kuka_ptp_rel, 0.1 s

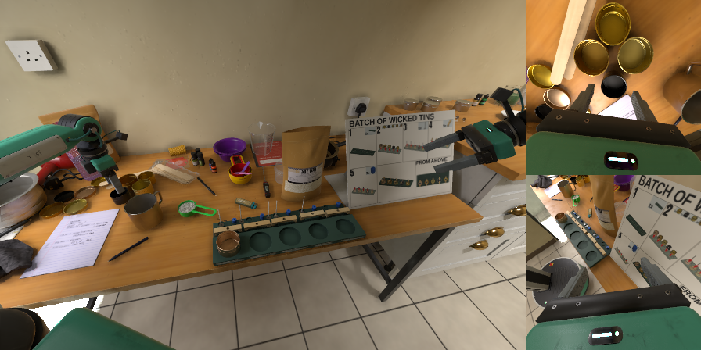R joints -61 135 53 72 164 -69 98, 697 -263 233, 3 77 -64, 100 -4 0, 100. L joints 76 88 -75 88 -90 91 -21, 478 670 70, 0 0 -100, -35 -94 0, 70. Torso joints 468. Base. Head 18 38. Camera 136 28 522, 75 24 -62, 31 -95 0

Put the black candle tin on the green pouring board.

L: PTP_REL {A1 -0.17, A2 0.12, A3 -0.10, A4 0.20, A5 0.05, A6 -0.24, A7 0.34}
